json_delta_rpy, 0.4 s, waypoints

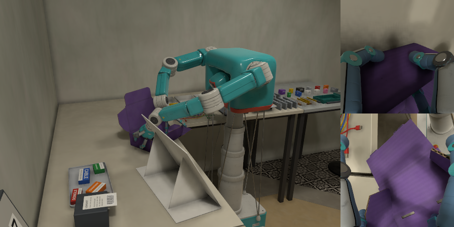R 368 -70 878, -46 -39 -80, 63 49 -60, 126, tips 0 -82 118, 82 0 117, 0 90 114, -82 0 118. L 594 67 857, 29 -52 -80, 92 -8 38, 56, tips 0 30 122, 33 0 121, 0 -39 122, -27 0 121. Base. Camera 888 1508 1538, -28 -90 -34, -95 31 -1

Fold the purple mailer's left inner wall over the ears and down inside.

{"right": {"position": {"x": -0.8, "y": -1.9, "z": -7.0}, "rotation": {"roll": -1.5, "pitch": 1.8, "yaw": -0.1}, "thumb": {"thumb_x": 0.0, "thumb_y": 0.1, "thumb_z": 0.0}, "index": {"index_x": -0.2, "index_y": 0.0, "index_z": 0.1}, "middle": {"middle_x": 0.0, "middle_y": 4.1, "middle_z": -10.0}, "ring": {"ring_x": 1.0, "ring_y": 0.0, "ring_z": 0.5}}, "left": {"position": {"x": 7.7, "y": -8.8, "z": 2.0}, "rotation": {"roll": -3.4, "pitch": 0.7, "yaw": -1.8}, "grip": 0.32, "thumb": {"thumb_x": -1.0, "thumb_y": -31.1, "thumb_z": -16.0}, "index": {"index_x": -30.1, "index_y": 10.0, "index_z": -12.0}, "middle": {"middle_x": -3.0, "middle_y": 34.4, "middle_z": -17.0}, "ring": {"ring_x": 38.6, "ring_y": 9.0, "ring_z": -25.9}}, "base": {"forward": 0.2, "left": 0.0, "turn_left": 0.0}}
